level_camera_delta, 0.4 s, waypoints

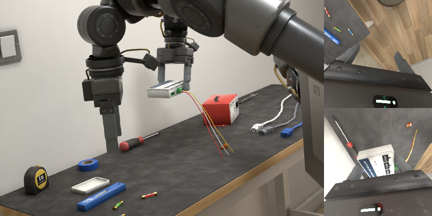R 0 306 1664, -15 97 -21, 83 1 -56, 81. L -121 261 969, -3 100 1, 3 1 -100, 100. Camera 1300, -3 22 98, 99 12 0

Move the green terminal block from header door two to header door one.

R484448414499508499490 L506487535510523520485
